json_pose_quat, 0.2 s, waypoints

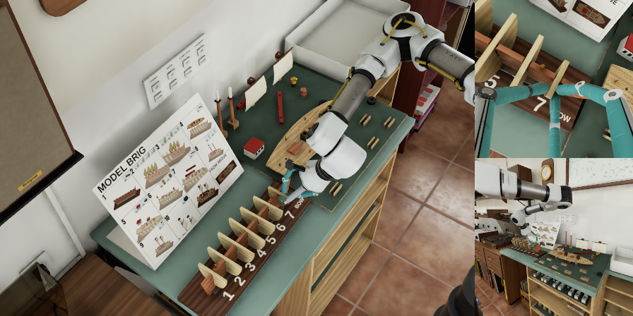R 519 -166 923, 51 -10 -85, -28 -96 -5, 10, tips 0 -15 199, 9 6 198, -6 6 199. Base. Camera 291 669 2112, 26 -59 -76, -94 -34 -6
{"arm": {"position": [0.519, -0.166, 0.923], "rotation": [0.015, 0.952, -0.143, 0.269], "gripper": 0.010, "thumb": [0.000, -0.015, 0.199], "index": [0.009, 0.006, 0.198], "middle": [-0.006, 0.006, 0.199]}, "base": [0.000, 0.000, 0.000]}

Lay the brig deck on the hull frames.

{"arm": {"position": [0.519, -0.166, 0.953], "gripper": 0.032, "thumb": [0.000, -0.025, 0.199], "index": [0.020, 0.012, 0.199], "middle": [-0.020, 0.012, 0.199]}, "base": [0.000, 0.001, 0.000]}
